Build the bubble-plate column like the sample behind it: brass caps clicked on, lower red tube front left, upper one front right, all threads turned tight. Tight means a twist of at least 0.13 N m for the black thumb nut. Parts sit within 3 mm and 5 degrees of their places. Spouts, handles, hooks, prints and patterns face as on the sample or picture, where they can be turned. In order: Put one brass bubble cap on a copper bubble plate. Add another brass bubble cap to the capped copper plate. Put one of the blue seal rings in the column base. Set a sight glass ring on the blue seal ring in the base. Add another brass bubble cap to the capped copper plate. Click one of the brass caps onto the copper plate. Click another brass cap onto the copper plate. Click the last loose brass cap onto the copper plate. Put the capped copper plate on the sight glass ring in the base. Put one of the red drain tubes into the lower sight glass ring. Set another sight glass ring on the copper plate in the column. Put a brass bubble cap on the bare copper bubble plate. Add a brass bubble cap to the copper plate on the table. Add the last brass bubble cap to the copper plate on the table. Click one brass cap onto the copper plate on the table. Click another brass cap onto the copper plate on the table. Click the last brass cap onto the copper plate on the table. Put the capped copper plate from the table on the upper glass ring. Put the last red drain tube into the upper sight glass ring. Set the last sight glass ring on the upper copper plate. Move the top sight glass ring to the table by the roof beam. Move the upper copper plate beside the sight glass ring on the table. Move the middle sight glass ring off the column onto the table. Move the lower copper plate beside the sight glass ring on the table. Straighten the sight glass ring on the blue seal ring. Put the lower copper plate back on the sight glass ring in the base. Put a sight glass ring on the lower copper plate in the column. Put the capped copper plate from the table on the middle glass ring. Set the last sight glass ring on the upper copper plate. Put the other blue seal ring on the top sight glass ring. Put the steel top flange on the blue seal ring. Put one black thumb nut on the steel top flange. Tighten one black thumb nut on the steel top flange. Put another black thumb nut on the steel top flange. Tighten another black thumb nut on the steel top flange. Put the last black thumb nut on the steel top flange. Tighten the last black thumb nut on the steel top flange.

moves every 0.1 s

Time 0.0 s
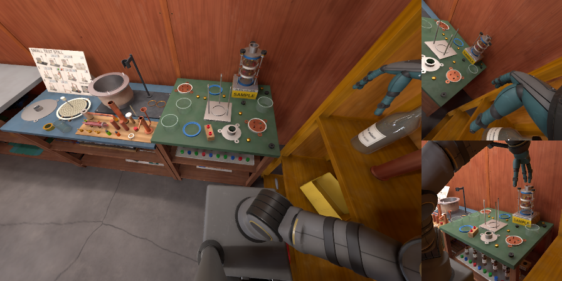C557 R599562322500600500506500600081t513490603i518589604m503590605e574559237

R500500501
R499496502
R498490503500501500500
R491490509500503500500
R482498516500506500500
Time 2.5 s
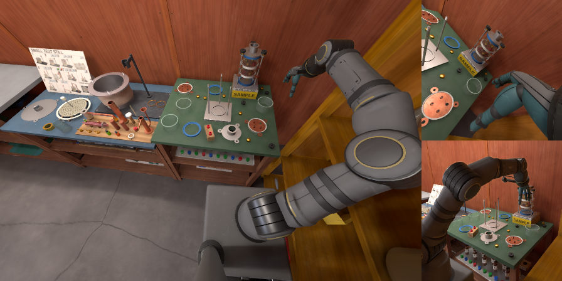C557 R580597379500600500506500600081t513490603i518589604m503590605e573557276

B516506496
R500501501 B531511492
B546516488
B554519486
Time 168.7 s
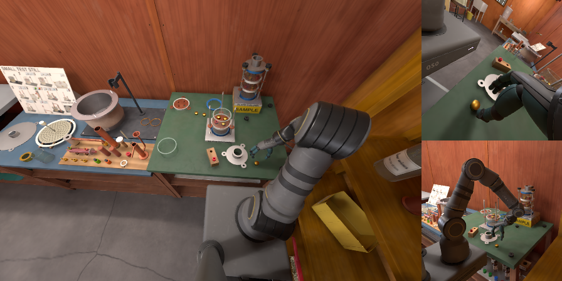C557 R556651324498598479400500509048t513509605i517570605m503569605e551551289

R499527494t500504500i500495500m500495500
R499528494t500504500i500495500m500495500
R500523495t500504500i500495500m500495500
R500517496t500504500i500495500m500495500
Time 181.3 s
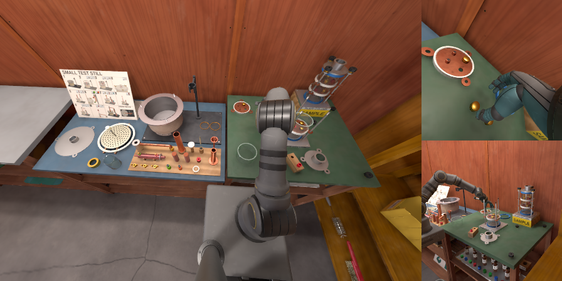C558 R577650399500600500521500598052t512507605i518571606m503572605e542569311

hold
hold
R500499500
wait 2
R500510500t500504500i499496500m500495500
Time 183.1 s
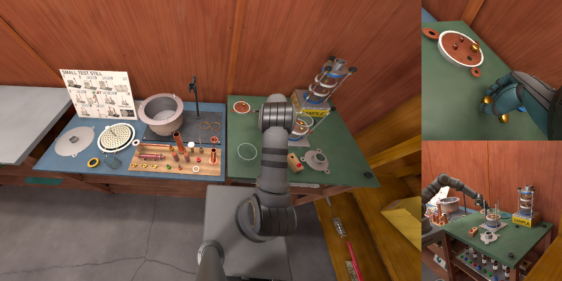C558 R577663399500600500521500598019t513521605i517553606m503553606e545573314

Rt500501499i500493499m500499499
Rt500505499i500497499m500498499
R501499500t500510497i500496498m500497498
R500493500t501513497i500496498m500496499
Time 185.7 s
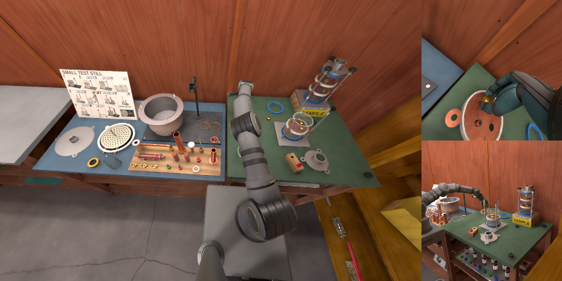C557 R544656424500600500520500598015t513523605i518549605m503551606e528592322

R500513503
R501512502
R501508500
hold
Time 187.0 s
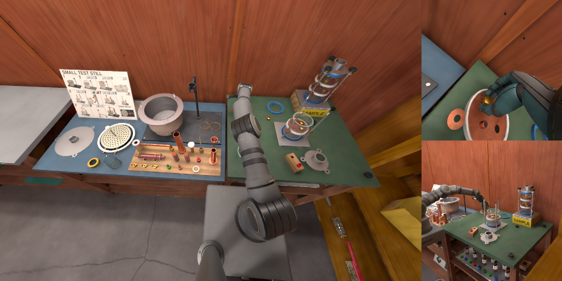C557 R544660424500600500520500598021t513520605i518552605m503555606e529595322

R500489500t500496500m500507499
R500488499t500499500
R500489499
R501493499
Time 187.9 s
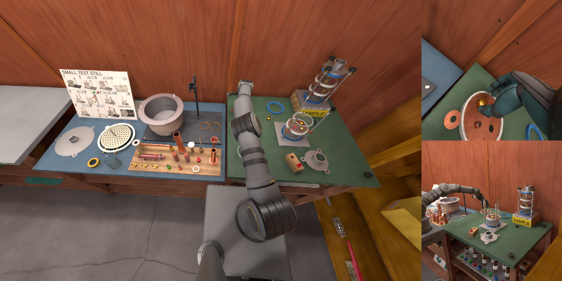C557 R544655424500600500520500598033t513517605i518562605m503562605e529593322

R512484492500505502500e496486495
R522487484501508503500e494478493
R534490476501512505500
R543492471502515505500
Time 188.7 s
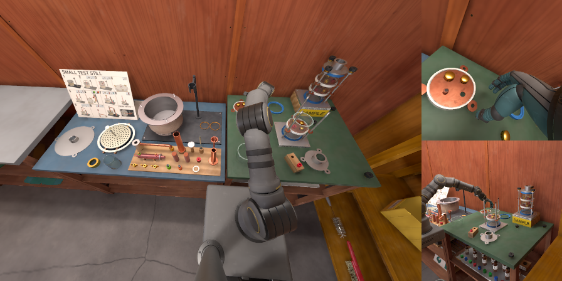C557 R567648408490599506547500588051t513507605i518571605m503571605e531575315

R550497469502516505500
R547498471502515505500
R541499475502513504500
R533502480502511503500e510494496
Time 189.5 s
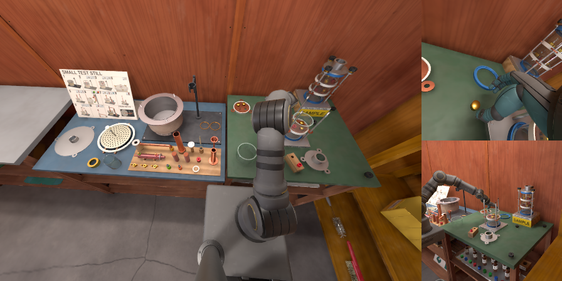C558 R591650394485598514569500572051t513507605i518571605m503571605e540569311

R501500500
hold
hold
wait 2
R499509502t500504500i500495500m500495500
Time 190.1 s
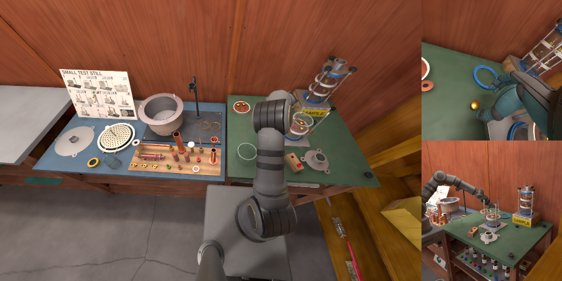C558 R592650394485598514569500572051t513507605i518571605m503571605e540569311

R497519503
R496528504i500495500m500495500
R495528504t499504500i500495500m500495500
R496524504t499504500i500495500m500495500
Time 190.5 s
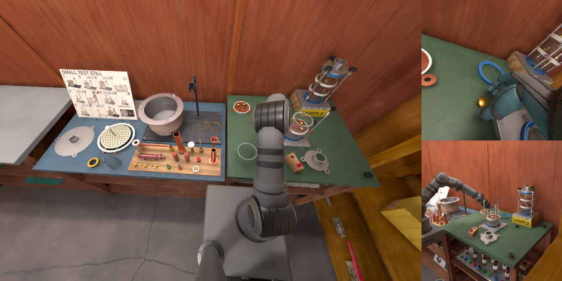C558 R591659395485598514569500572040t513512605i518564605m503565605e541573314

R497518503t500504500i500495500m500495500
R499510501t500504500i500495500m500495500
R500504500t500505500i500495500m500495500
Rt500505500i500495500m500495500
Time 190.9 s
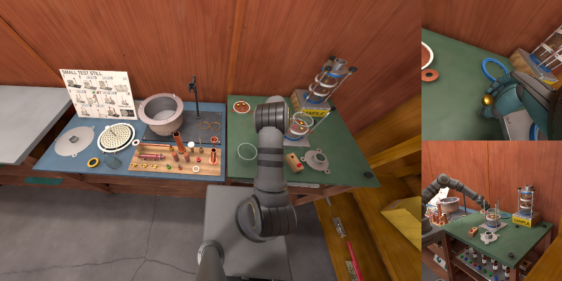C557 R589662396485598514569500572031t513516605i518559605m503559605e542574315

Rt500506500i500495500m500495500
Rt500506500i500494500m500495500
Rt500506500i500494500m500495500
Rt500506500i500494500m500495500
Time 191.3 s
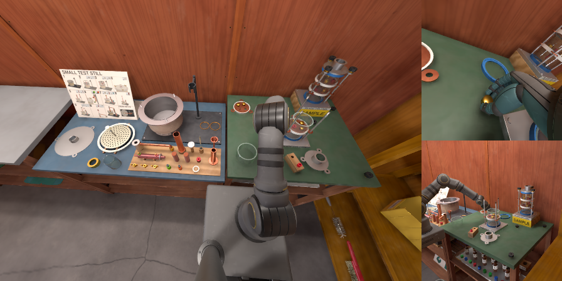C558 R590663396485598514569500572018t513522605i518552606m503553606e542575315

Rt500502499i500498499m500499499
Rt500507498i499497499m500499499
R500499500t501511497i499495498m500498499
R500493500500501500500t501512497i499494498m500497499
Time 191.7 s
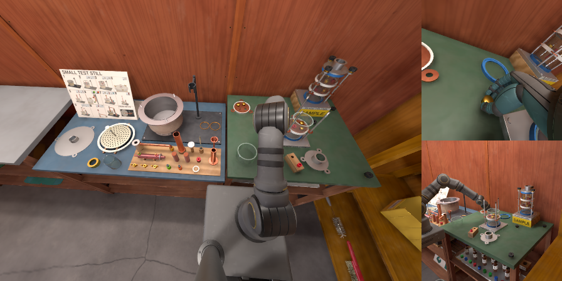C557 R588662396485598514569500572017t513523605i518551606m503553605e541574315

R498486501t501509498m500496499
R489483504500502500500t500507498i500495498
R477484507500503500500
R462487513500505500500
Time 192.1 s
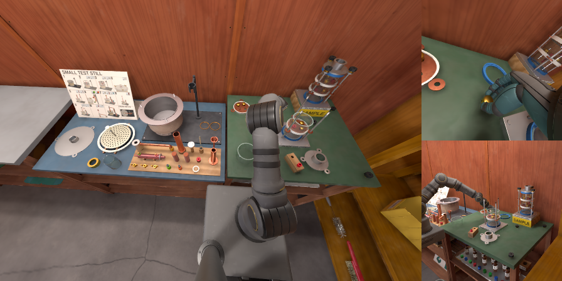C558 R585657398485598515571500570016t513524605i518551605m503553606e537574314

R451489518500506500500
R444491522500506500500
R442492524500506499500
R444494525500505499500
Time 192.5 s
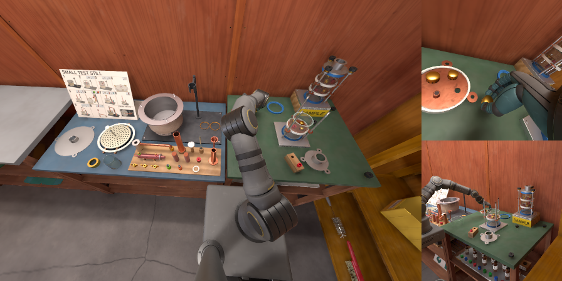C557 R564653405487598515576500565016t513523604i518551605m503553606e520579314

R447496525500504500500
R455499522500503500500e479529502
R464501518t501509498
R475504512501501500500t501510498i499495499m501496498
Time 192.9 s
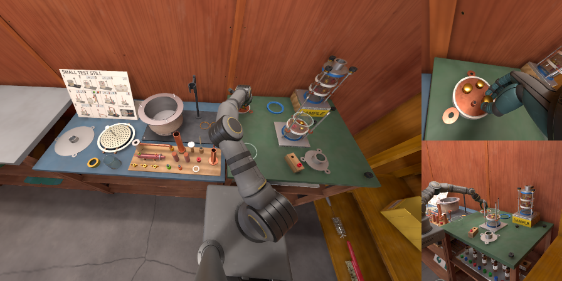C557 R550653412488598516578500563016t513524604i518551605m503553606e511589315

R485506508501501501500t500508498i499496499
R493505504
hold
Ri500496499m500497499
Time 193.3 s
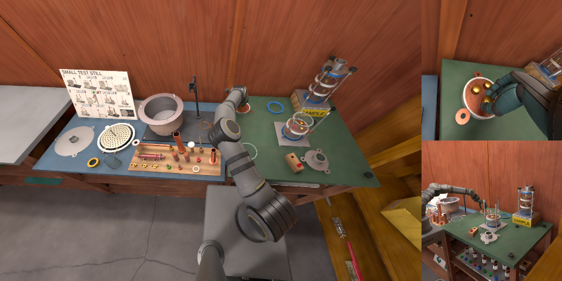C557 R546654414487598516579500562016t513523605i517551605m504553605e510592315

hold
hold
hold
hold
R502504500
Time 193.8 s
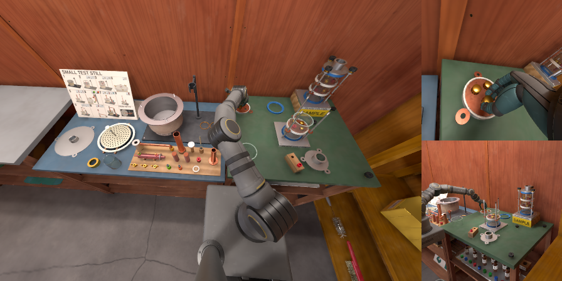C557 R546654414487598517579500562016t512524604i518551605m503553605e510592315

R503509501
R502513501
R501512501
hold
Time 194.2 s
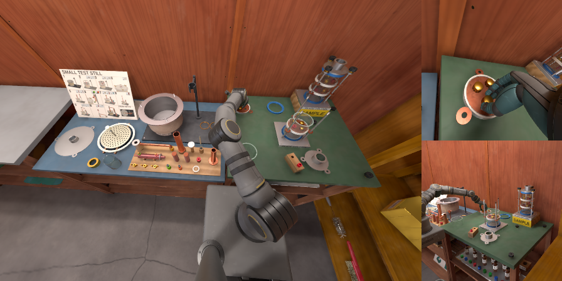C557 R546658415487598516579500562016t512524604i518551605m503553605e511594316

R501503500
hold
hold
hold
Rt501505499i500497499
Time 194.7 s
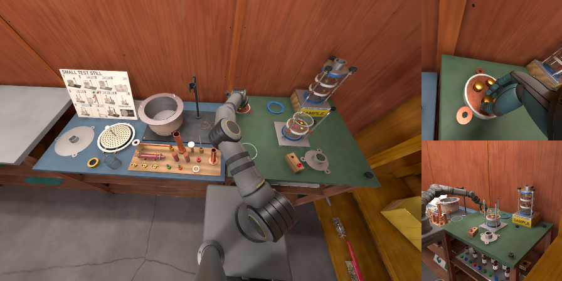C557 R546659415487598517579500562016t512524604i518551605m503553605e511594316

Rt500502500i500499500m500499500
Rt500499500i500501500m500501500
Rt500499500i500502500m500502500
Rt500498500i500502500m500502500
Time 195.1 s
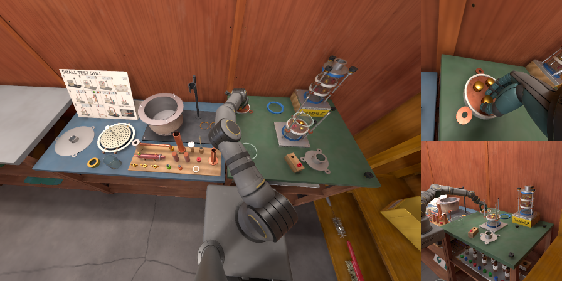C557 R546659415487598517579500562019t513522605i518552606m503554606e511594316

R500497500t500498500i500503500m500503500
R500493500t500495500i500507500m500506500
R500489500i500508500
R501488499t500497500i500506500
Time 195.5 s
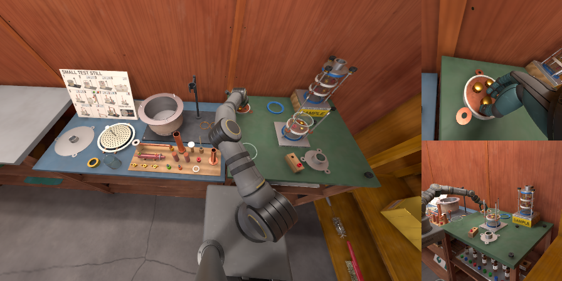C557 R546657415487598517579500562028t512518605i518559606m503560606e511593316

R501489499
R501493500
hold
hold
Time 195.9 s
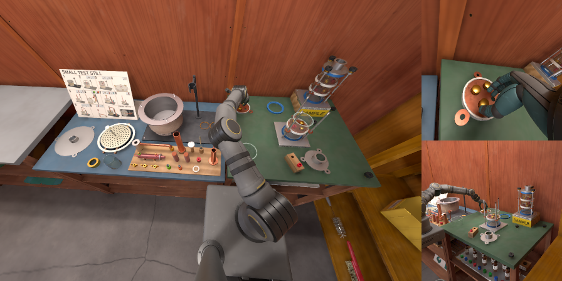C558 R547656415487598517579500562031t512517605i518562606m503561606e512593316

hold
R501497500499495498500t500505500i500496500m500496500
R500495500497489496500t500507500i500494500m500494500
R500494500496484495500t500507500i500494500
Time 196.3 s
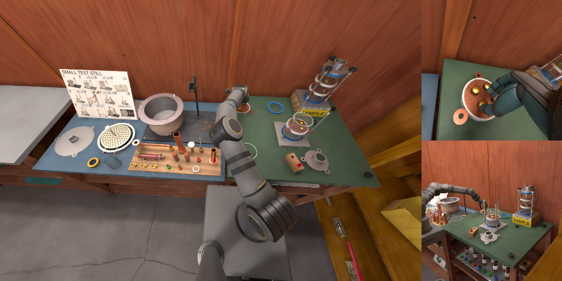C557 R546653415489598514574499568023t512522605i518557606m503557606e512591315

R500497499496481494500t500506500i500494500m500494500
R500499499496480494500t500505500i500494500m500494500
R500500499495479494500t500505500i500494500m500494500
R499500500495479494500t500505500i500493500m500494500
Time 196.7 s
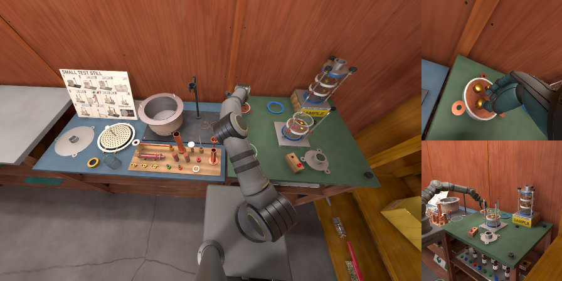C558 R547654414493600507558498582012t513527605i518551606m503551606e516588316

R500500500495480494500t500505500i500493500m500494500
R500500500496482494500t500506500i500493500m500494500
R500500500497485495500t500506499i500494499m500494499
R500500500498491497500t500504499i500497499m500498499
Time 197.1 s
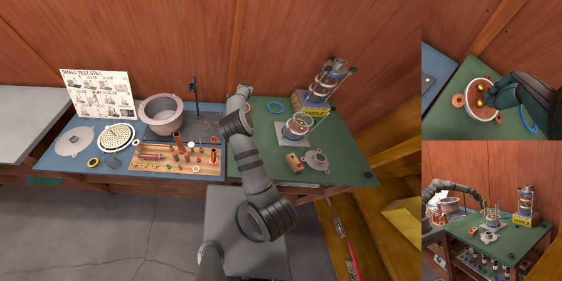C557 R546653414500600501537499593000t513533605i518544606m503544606e519584316

R500500500499496499500t500505498i499495498m500498499
hold
hold
Rt501503499
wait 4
R501504500
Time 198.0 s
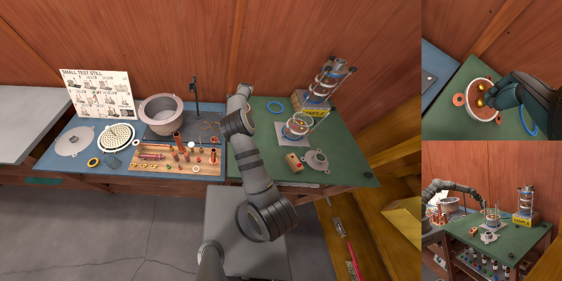C557 R546653414501600500534500594000t512535604i518542605m503542605e520584316

R501508500500500501500
R501512500
R501512500
R500511499
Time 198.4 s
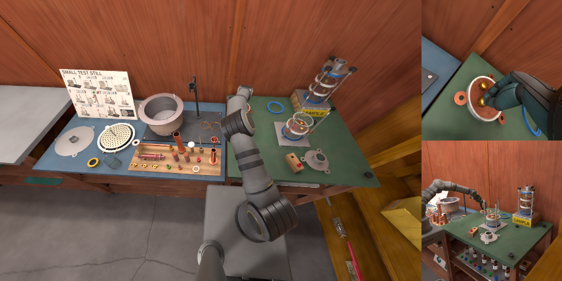C557 R546657414500600500534500594000t512535604i518542605m503542605e520585317

R500510499e497506501
hold
hold
hold
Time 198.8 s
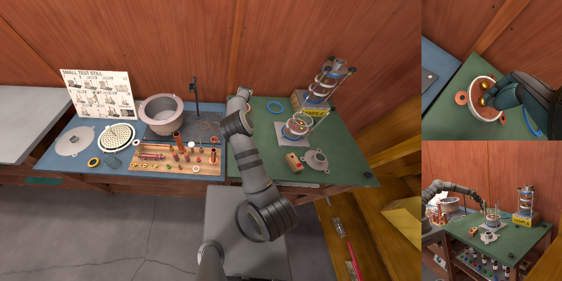C558 R547658415500600501534499594000t512535604i517542605m503542605e521587318

R500501499
R500494501
R499491512
R497490522
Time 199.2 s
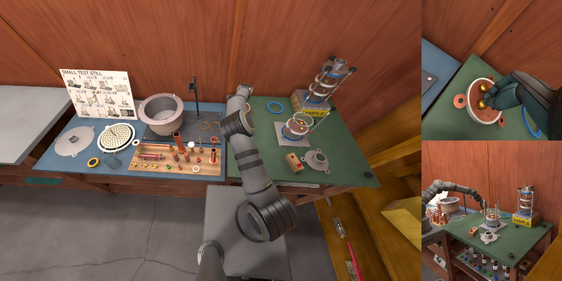C557 R545655416500600500534500594000t512535604i517542605m503542605e520586317

R496498525
R496504521
R498510513
R499512506
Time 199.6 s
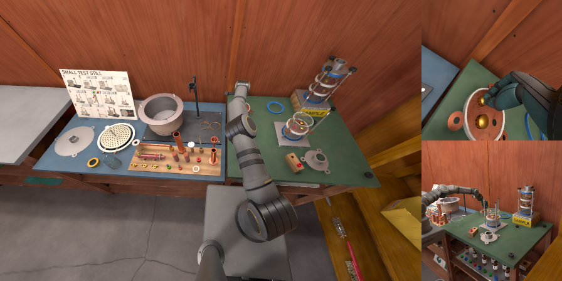C557 R544657423500600500534500594000t512535604i517542605m503542605e525595321

R501513501
R500513499
R500513499
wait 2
R500506500
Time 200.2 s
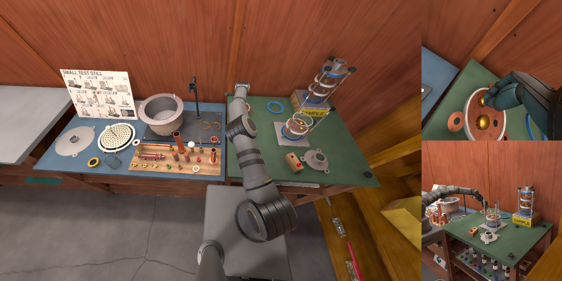C558 R546658424500600501534499594000t512534604i517542605m503542605e526597323

R502499500
R508493501
R516490502
R523491503
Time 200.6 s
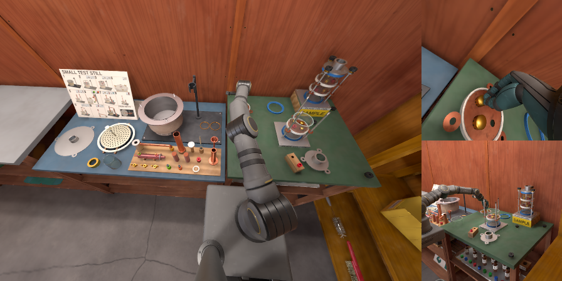C557 R545656424500600500534500594000t512534604i517542605m503542605e527595322

R525497504
R519505503
R510510502
R503513500
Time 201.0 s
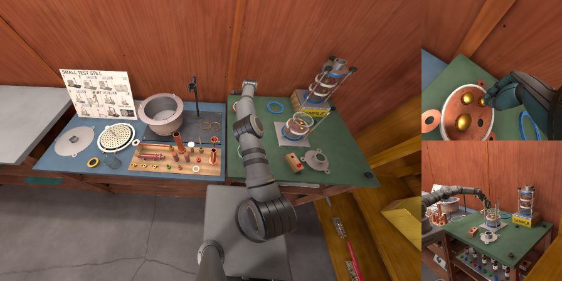C557 R553656425500600500534500594000t512534604i517542605m503542605e532597323

R501513500
R501514499
R501517499
hold
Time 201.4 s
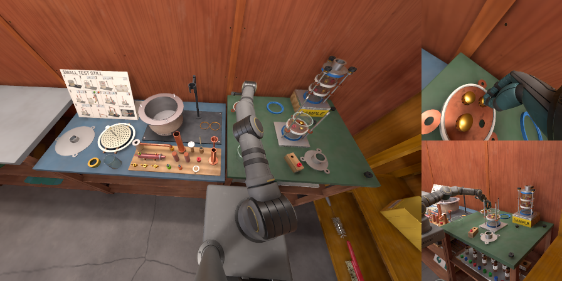C558 R555659426500600501534499594000t512534604i517541605m503541604e533600324

hold
hold
R502512499
R502507499
R501500499
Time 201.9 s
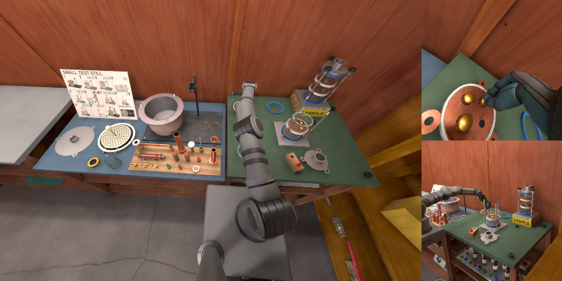C558 R555658426500600501534499594000t512534604i517541605m503541604e533599324

R501494499
R501491499
R501489500
R501493500
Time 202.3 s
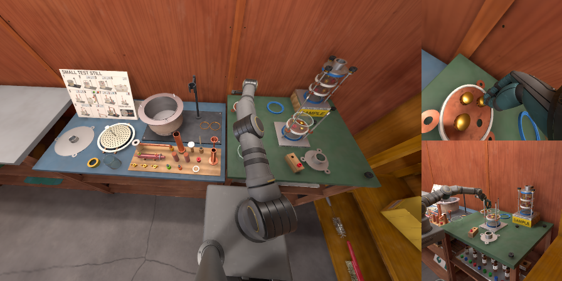C557 R553655425500600500534500594000t512534604i517542605m503542605e532596323

hold
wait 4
R500500499
hold
hold
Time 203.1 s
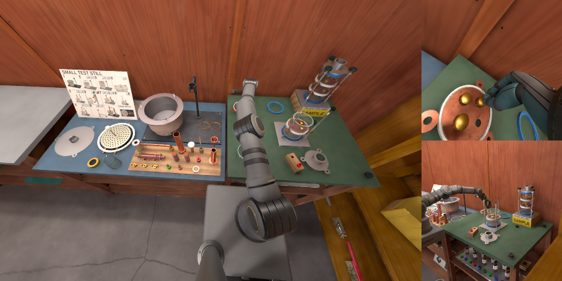C557 R553654425500600500534500594000t512534604i517542605m503542605e532596323

hold
R498499496501504500500i500498499
R496499493501509500500t500493502i501508503m500511503
R493498490501513499500t500473503i501529503m499527504
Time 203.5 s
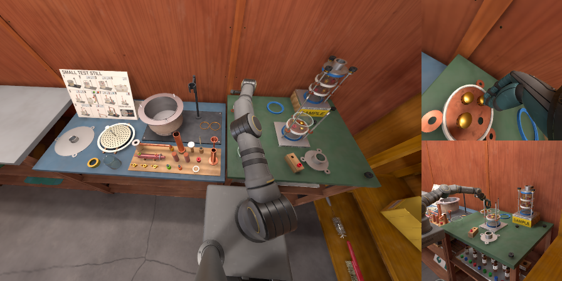C557 R552654423500600501540499592002t512532605i518546606m503547606e529595322

R493498490500514499500t501460500i501537501m500541500
R494499491500513499500t501465498i499535498
R495499492500511500500m501521497
R497499495501507500500
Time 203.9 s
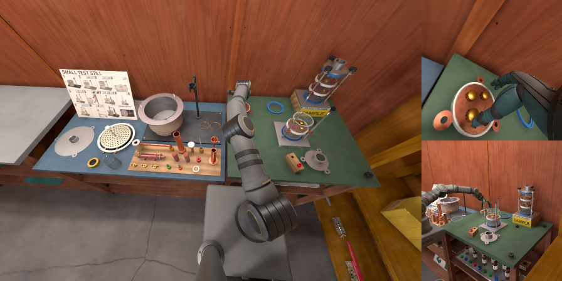C557 R550654420501600501553499585078t513494605i518585606m503585606e523594321

Ri500503499
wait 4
R501500500
hold
hold
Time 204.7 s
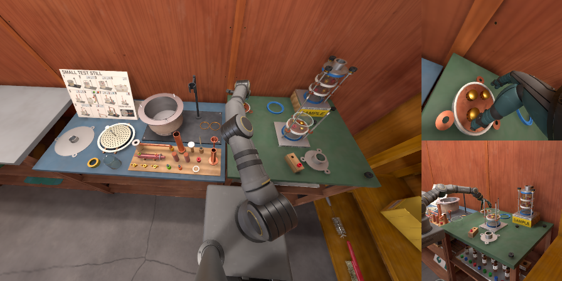C557 R550654420501600502554498584081t513492604i518584606m503587606e521594320

R501505500500501500500e498507501
R501510500
R501514500499501500500
R501513500
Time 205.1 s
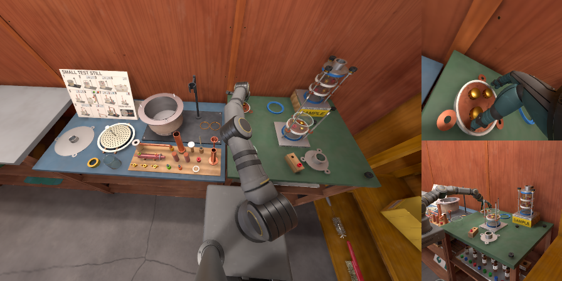C557 R550657420501600501555499583081t513492604i518584606m503587606e521596321

R501512500
R501509500
R501506500
hold
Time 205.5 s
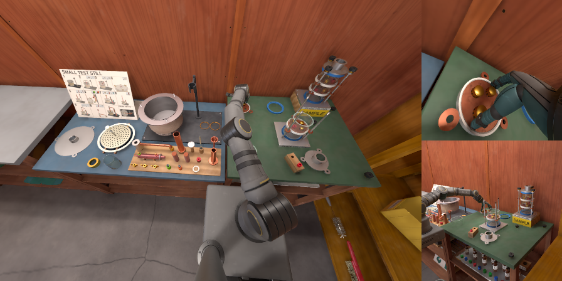C558 R551661420501600501556499583081t513492604i518584606m503587606e522599321

hold
R501502500t500504501i500500499m500498500
R501503500t500507501i500498500m500496500
R500504500i500499500m500495500
Rt499500500i500501499m500495500
